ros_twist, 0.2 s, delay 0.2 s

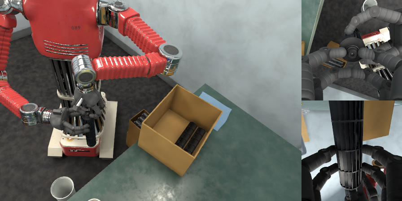R 478 149 152, 9 100 0, -100 9 1, 37, tips 18 -31 146, 18 23 146, -18 23 146, -18 -30 146. L 466 160 205, 1 1 -100, -34 -94 -1, 17, tips 18 17 131, 18 -16 131, -18 -6 130, -18 6 130. Camera 991 291 959, -62 12 -77, 3 99 14

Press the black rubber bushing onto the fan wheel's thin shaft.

right_twist: {linear: {x: 0.000, y: 0.000, z: 0.000}, angular: {x: 0.00, y: 0.00, z: 0.00}}
right_gripper: {position: 0.022}
right_thumb: {thumb_x: 0.000, thumb_y: 0.000, thumb_z: 0.000}
right_index: {index_x: 0.000, index_y: 0.000, index_z: 0.000}
right_middle: {middle_x: 0.000, middle_y: 0.000, middle_z: 0.000}
right_ring: {ring_x: 0.000, ring_y: 0.000, ring_z: 0.000}
left_twist: {linear: {x: 0.003, y: 0.003, z: -0.019}, angular: {x: 0.00, y: 0.00, z: 0.00}}
left_gripper: {position: 0.001}
left_thumb: {thumb_x: 0.000, thumb_y: 0.000, thumb_z: 0.000}
left_index: {index_x: 0.000, index_y: 0.000, index_z: 0.000}
left_middle: {middle_x: 0.000, middle_y: 0.000, middle_z: 0.000}
left_ring: {ring_x: 0.000, ring_y: 0.000, ring_z: 0.000}
